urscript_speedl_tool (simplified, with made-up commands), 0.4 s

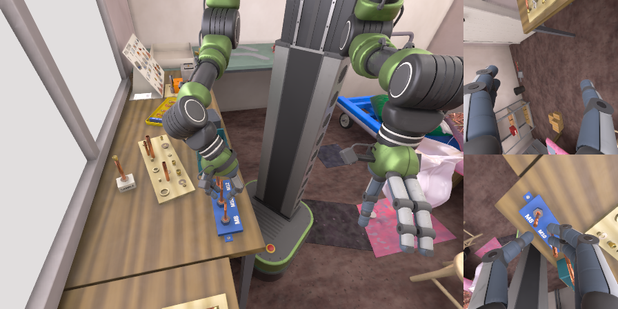R -18 464 376, 5 100 1, -94 4 33, 21, tips 0 -20 145, 12 18 146, -12 18 146. L 261 329 194, -13 70 -70, 13 71 69, 126, tips 0 75 145, 12 -74 147, -12 -74 147. Base. Camera 601, 1 65 76, 100 -1 0

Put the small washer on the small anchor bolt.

right: speedl(in_tool([-0.038, 0.222, -0.030, -0.15, 0.02, -0.56]), a=5)
right: rq_move(212)
right: set_thumb([0.000, 0.000, 0.000])
right: set_index([0.000, 0.000, 0.000])
right: set_middle([0.000, 0.000, 0.000])
left: speedl(in_tool([0.000, 0.000, 0.000, 0.00, 0.00, 0.00]), a=5)
left: rq_move(0)
left: set_thumb([0.000, 0.000, 0.000])
left: set_index([0.000, 0.000, 0.000])
left: set_middle([0.000, 0.000, 0.000])
set_base([0.000, 0.000, 0.000])
